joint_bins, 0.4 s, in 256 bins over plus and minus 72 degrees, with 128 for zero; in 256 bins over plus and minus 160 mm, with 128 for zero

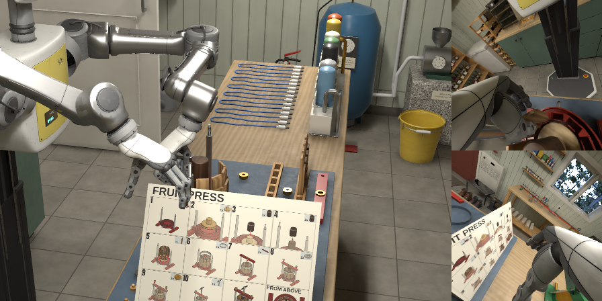R joints -6 134 -4 129 84 -28 58, 536 -426 362, 0 0 -100, 100 0 0, 104, tips 9 -10 133, 25 112 135, 7 113 135, -11 113 131. L joints 84 34 -74 112 108 -71 -51, 478 -44 197, 15 12 -98, 76 62 19, 28, tips 14 -24 133, 25 -68 132, 7 -69 129, -11 -44 71. Torso joints 836. Base. Camera 898 -1660 1110, -15 88 -45, 98 18 2

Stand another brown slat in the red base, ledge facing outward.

128 128 128 128 128 128 128 255 128 128 128 128 128 128 128 128 128 128 128 128 128 128 128 128 128 128 128 53 129 121 129 128 130 130 128 131 130 128 128 128 128 128 128 128
